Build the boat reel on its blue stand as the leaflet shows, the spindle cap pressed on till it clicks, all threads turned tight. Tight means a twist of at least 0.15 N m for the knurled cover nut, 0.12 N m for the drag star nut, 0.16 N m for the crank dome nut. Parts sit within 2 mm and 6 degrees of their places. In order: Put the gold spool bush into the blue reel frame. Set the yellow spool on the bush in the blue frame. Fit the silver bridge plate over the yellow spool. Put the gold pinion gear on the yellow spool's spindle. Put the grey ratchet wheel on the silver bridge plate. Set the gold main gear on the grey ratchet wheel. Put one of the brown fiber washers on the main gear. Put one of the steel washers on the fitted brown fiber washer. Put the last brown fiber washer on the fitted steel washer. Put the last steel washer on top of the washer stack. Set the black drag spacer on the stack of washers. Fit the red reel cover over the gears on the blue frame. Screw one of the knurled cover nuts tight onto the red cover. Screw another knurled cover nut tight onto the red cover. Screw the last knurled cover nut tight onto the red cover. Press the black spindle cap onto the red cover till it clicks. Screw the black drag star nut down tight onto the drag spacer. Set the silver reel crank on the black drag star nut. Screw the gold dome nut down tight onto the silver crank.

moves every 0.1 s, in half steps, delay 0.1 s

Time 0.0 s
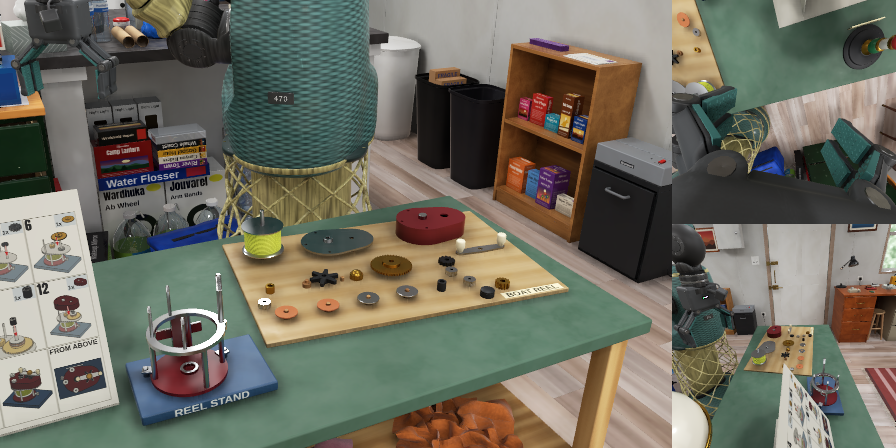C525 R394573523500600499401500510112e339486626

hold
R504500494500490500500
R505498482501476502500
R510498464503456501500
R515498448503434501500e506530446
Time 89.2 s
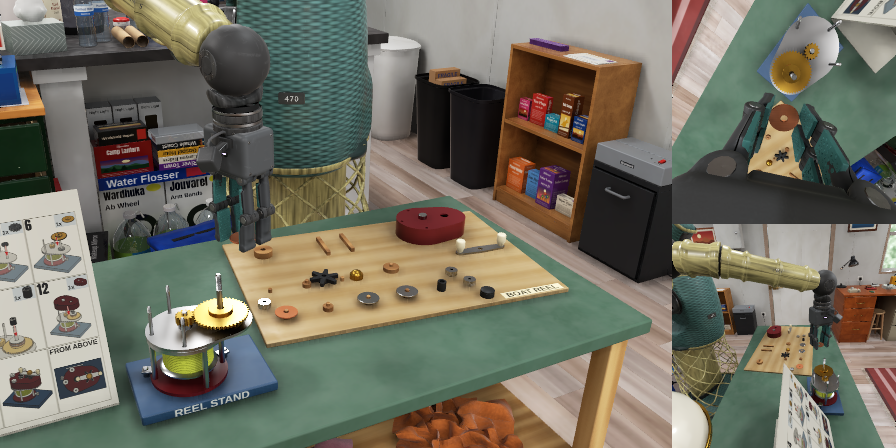C525 R468603462500600500425500566035e395520554

R477548471
R492536488
R501518502
hold
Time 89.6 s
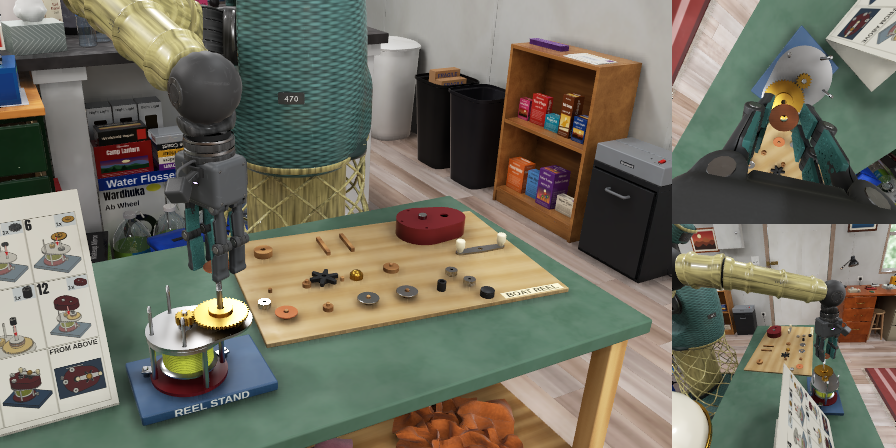C525 R461611454500600500425500566035e395527552

hold
hold
hold
R503500501
R503504501
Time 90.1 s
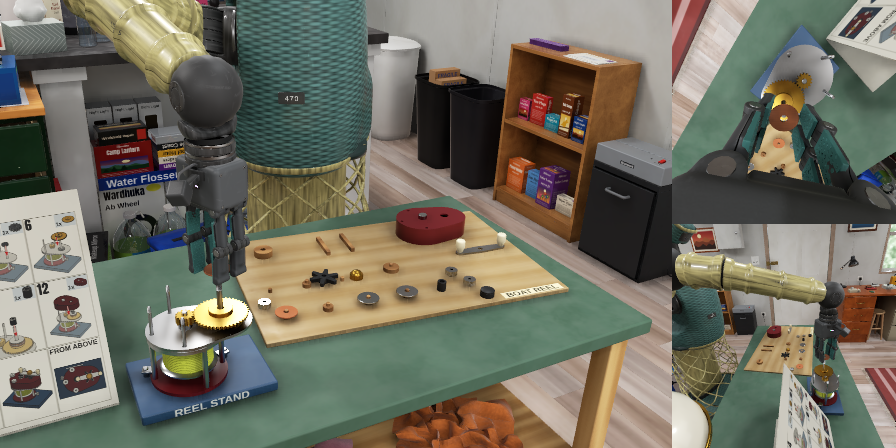C525 R461612455500600500425500566035e395527552

R500506500
R500506500
R500504500
R501504502
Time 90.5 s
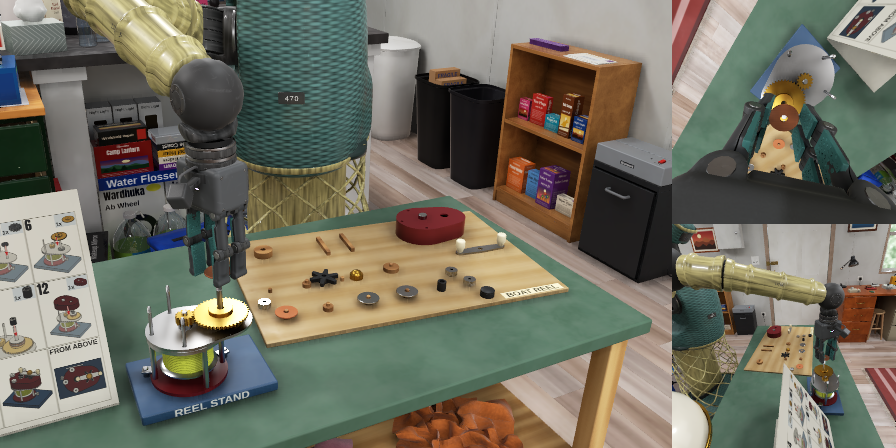C525 R461613455500600500425500566035e395528551

R501504502
R500504500
R500504500
R500506500
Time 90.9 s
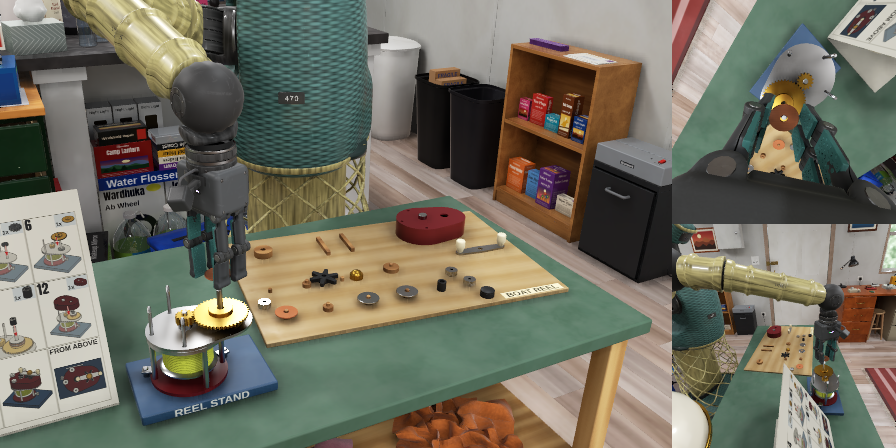C525 R461614455500600500425500566035e395528551

R500508500
R501508502
R501510502
R500510500
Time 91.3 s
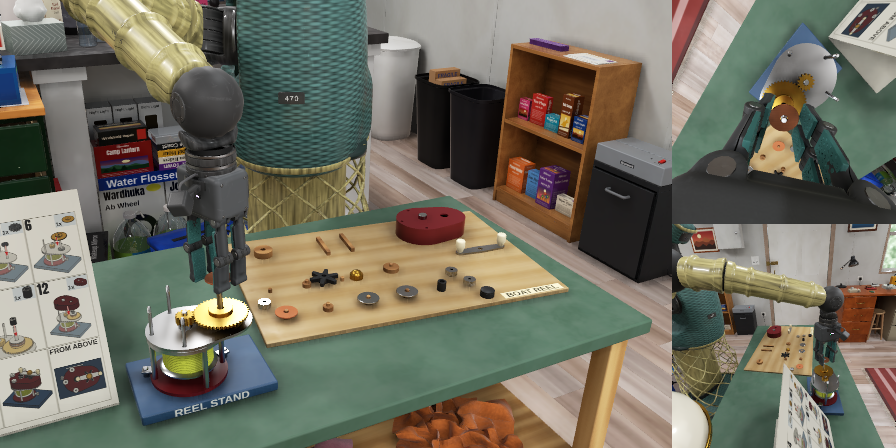C525 R461615455500600500425500566035e395528551

R500510500
R500510500
R501510502
R503510501
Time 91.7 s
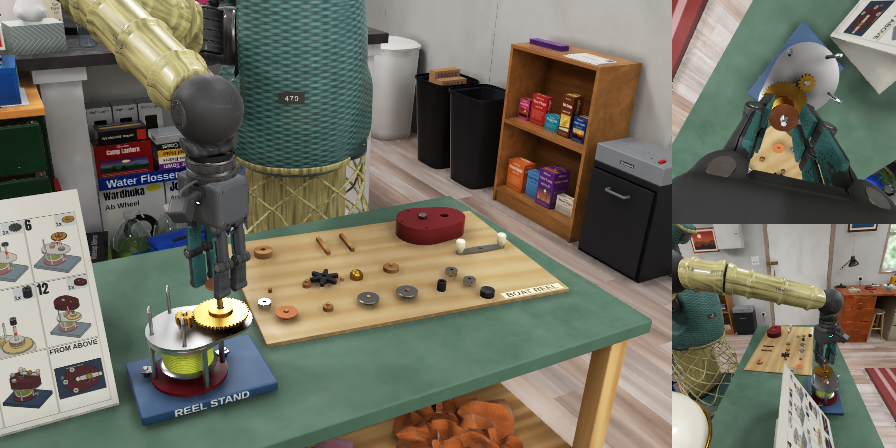C525 R461618455500600500425500566035e395529551

R502510499e496512497
R500512500
R500512500
R500514500
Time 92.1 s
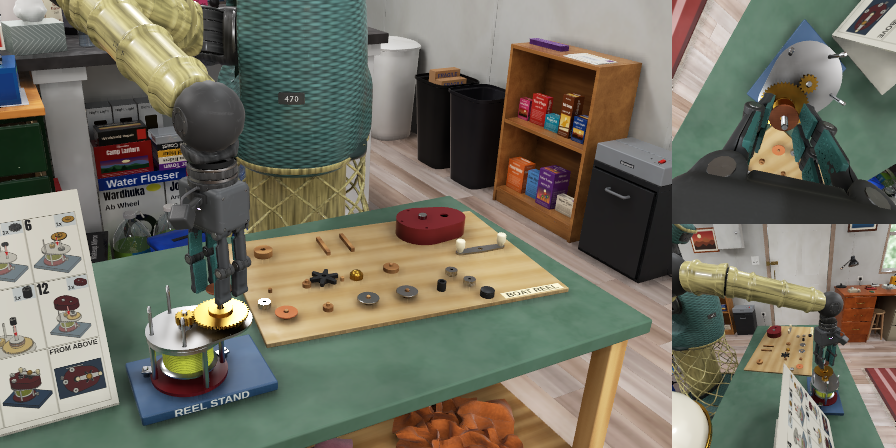C525 R461620455500600500425500566035e394531550

R500510500
R501508502
R500508500
R500510500
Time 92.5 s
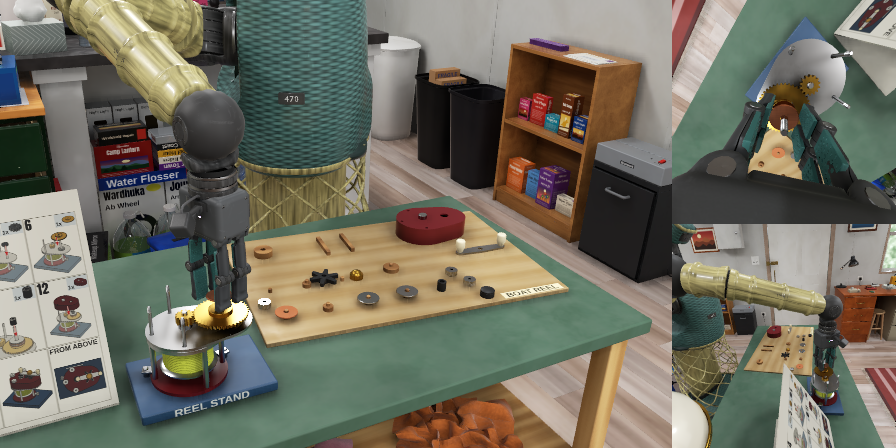C525 R461623455500600500425500566035e395532550

R500512500
R501510502
R501510502
R500510500
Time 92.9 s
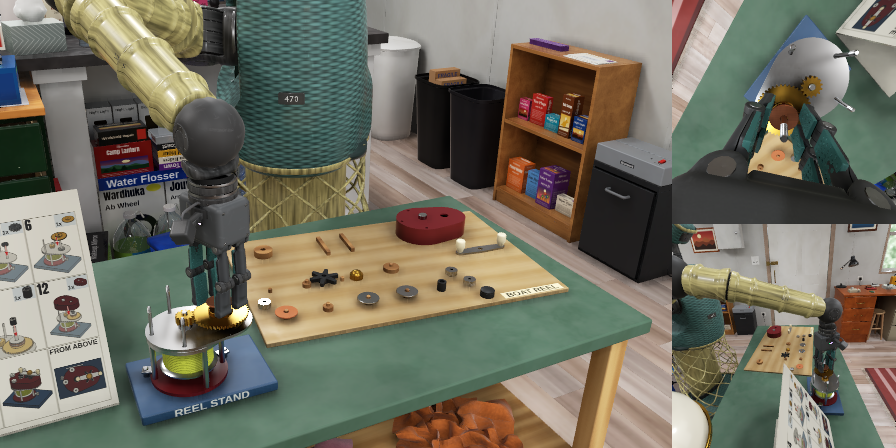C525 R461625455500600500425500566035e395533549

hold
R502502499500500500510
R503498501500500500508
hold
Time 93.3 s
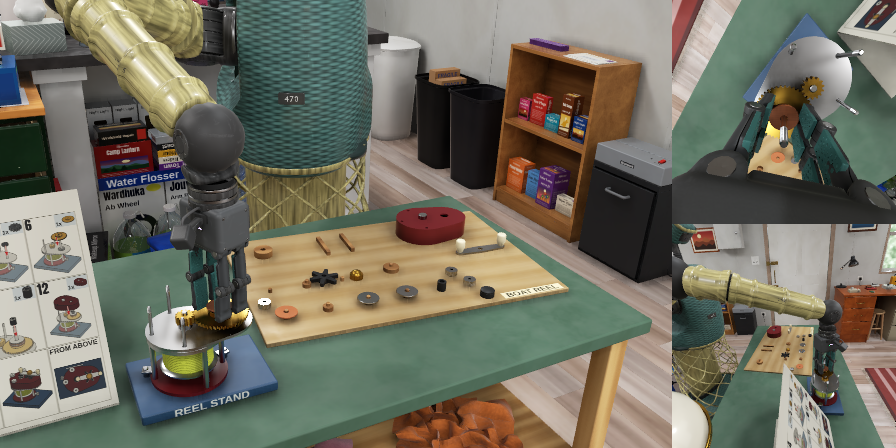C525 R461626455500600500425500566039e395533549

hold
hold
hold
R500486500
R500470500
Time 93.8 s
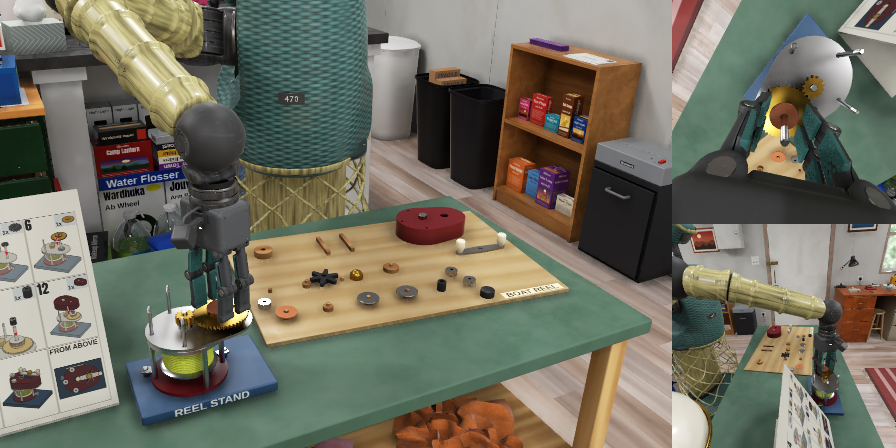C525 R461626455500600500425500566043e395533549

R500442500e494476512
R504418503e494466516
R515406513e500456518
R532414529e505452520
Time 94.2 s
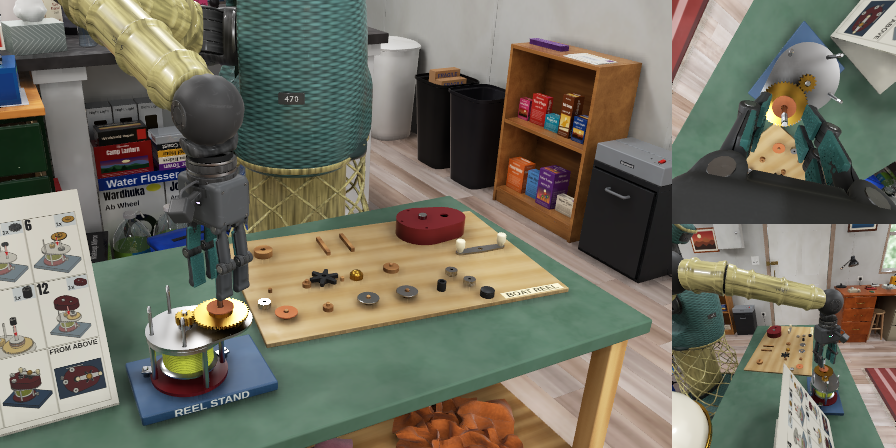C525 R462615455500600499425500566043e394528551

R556448549e512458516
R573490565e517468512
R580524571e522480505
R578536567500500500503e525488501
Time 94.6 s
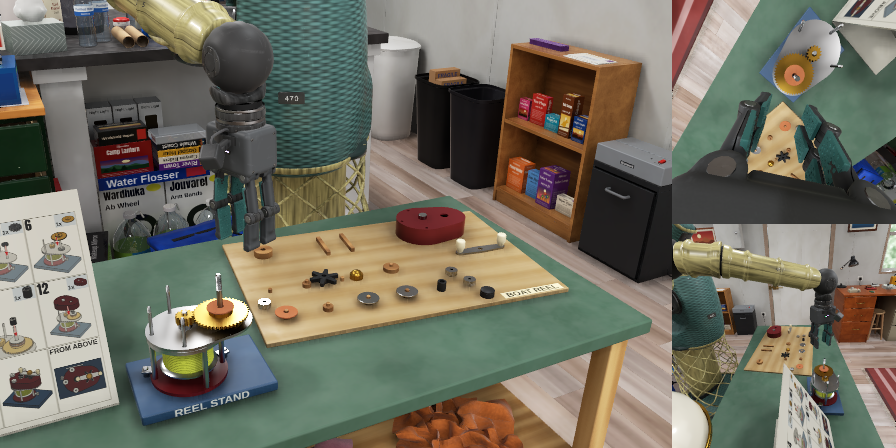C525 R472604464500600499425500566043e397519554

R576546566e528496498
R574552567e531500494
R573554565e534502493
R573554565e540504492
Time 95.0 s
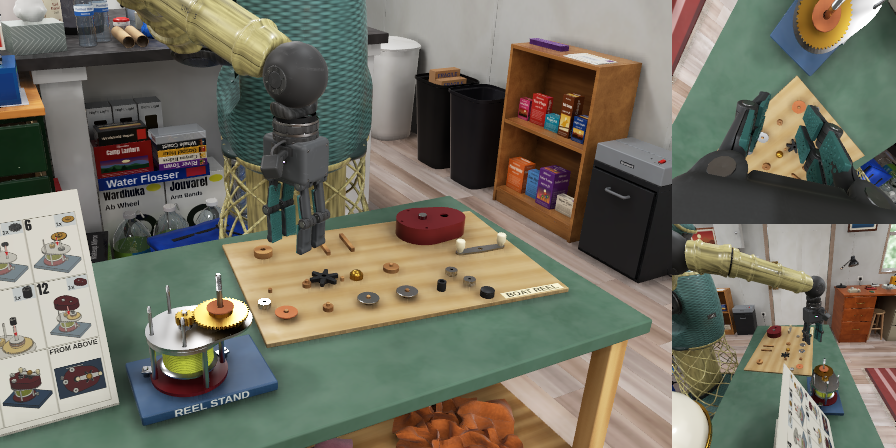C525 R489613479499600499425500566046e403518554

R572558563e542508491
R569560562e546512489
R566566560e548516488
R561570555e549522488
